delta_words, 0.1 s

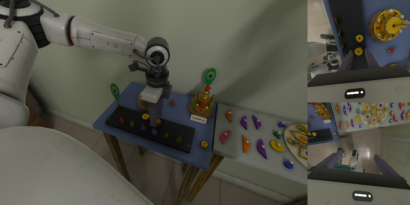R 345 76 70, 0 100 0, 78 0 -62, 128. L 10 407 352, 0 100 0, 38 0 93, 47. Base. Head 38 43. Camera 438, 0 68 73, 100 0 0

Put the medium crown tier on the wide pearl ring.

L down 12 tipaway 0 B500500500
